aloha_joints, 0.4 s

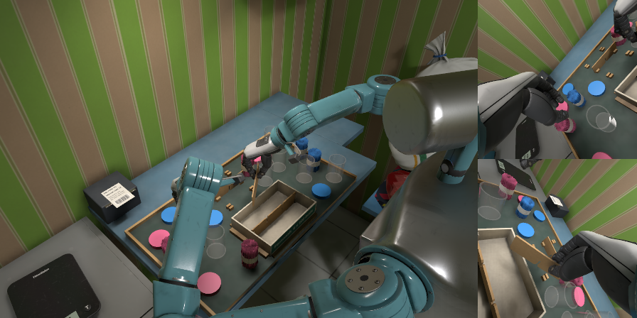R joints 96 28 -88 106 55 -68 54, 537 -32 120, 4 -2 -100, 87 49 2, 0, tips 15 39 124, 22 51 126, 4 54 125. L joints 70 48 -44 117 55 -93 42, 528 219 174, -1 0 -100, -98 18 1, 18, tips 15 -30 125, 21 -63 126, 4 -64 125. Torso joints 259. Base. Camera 35 558 824, 53 -55 -64, -73 -68 -2
[1.223, 0.830, -0.762, 2.044, 0.963, -1.621, 0.728, 0.19, 0.015, -0.030, 0.125, 0.021, -0.063, 0.126, 0.004, -0.064, 0.125, 1.670, 0.493, -1.536, 1.853, 0.962, -1.187, 0.939, 0.00, 0.015, 0.039, 0.124, 0.022, 0.051, 0.126, 0.004, 0.054, 0.125, 0.259, 0.000, 0.000, 0.000]

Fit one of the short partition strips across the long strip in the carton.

[1.225, 0.830, -0.762, 2.045, 0.963, -1.622, 0.728, 0.19, 0.015, -0.030, 0.124, 0.021, -0.063, 0.126, 0.004, -0.064, 0.126, 1.707, 0.591, -1.538, 1.897, 1.230, -0.998, 0.420, 0.00, 0.016, 0.051, 0.119, 0.020, 0.043, 0.122, 0.004, 0.049, 0.123, 0.258, 0.000, 0.000, 0.000]
